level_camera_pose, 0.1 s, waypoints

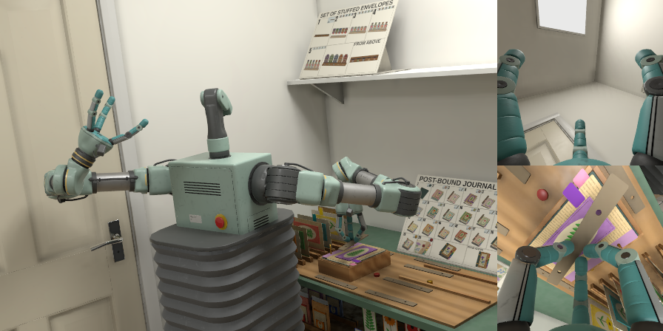R 282 630 1925, 0 100 0, -79 0 61, 13, tips 0 -18 145, 9 8 144, -11 8 143. L -360 76 1566, 64 -75 16, 76 64 -8, 142, tips 0 82 147, 71 -41 147, -71 -41 147. Base. Camera 756, -2 17 98, 99 11 0
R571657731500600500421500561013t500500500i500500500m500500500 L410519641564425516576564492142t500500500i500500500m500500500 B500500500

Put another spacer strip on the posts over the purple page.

R566658744500600500440500580001t500505498i499497499m501497499 L410519642564425517576564491142 B500500501
